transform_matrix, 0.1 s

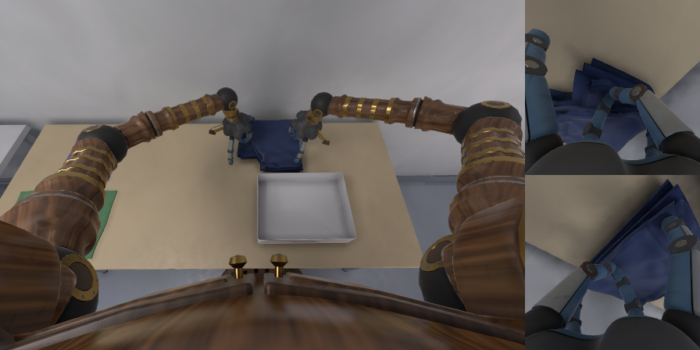R 726 -192 895, 25 14 -96, 6 99 16, 0, tips 0 -5 178, 114 2 178, 0 8 178, -115 0 177. L 735 74 867, 7 -12 -99, 42 90 -8, 0, tips 0 6 176, 130 0 169, -3 -7 178, -130 0 169. Base. Camera 100 -4 1705, 47 -1 -88, -3 -100 0
right matrix: -0.967 0.055 0.249 0.726 0.092 0.986 0.141 -0.192 -0.238 0.159 -0.958 0.895; gripper: 0.000; thumb: 0.000 -0.005 0.178; index: 0.114 0.002 0.178; middle: 0.000 0.008 0.178; ring: -0.115 0.000 0.177
left matrix: -0.905 0.418 0.075 0.735 0.407 0.905 -0.124 0.074 -0.119 -0.081 -0.990 0.867; gripper: 0.000; thumb: 0.000 0.006 0.176; index: 0.130 0.000 0.169; middle: -0.003 -0.007 0.178; ring: -0.130 0.000 0.169
base: 0.000 0.000 0.000

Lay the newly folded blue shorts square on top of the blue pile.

right matrix: -0.965 0.050 0.257 0.726 0.087 0.986 0.139 -0.191 -0.246 0.156 -0.957 0.894; thumb: 0.000 0.023 0.157; index: 0.116 0.000 0.177; middle: 0.000 -0.033 0.144
left matrix: -0.899 0.433 0.072 0.737 0.425 0.899 -0.107 0.081 -0.111 -0.066 -0.992 0.859; thumb: 0.000 -0.018 0.158; index: 0.123 0.000 0.173; middle: 0.000 0.034 0.143; ring: -0.122 0.000 0.174
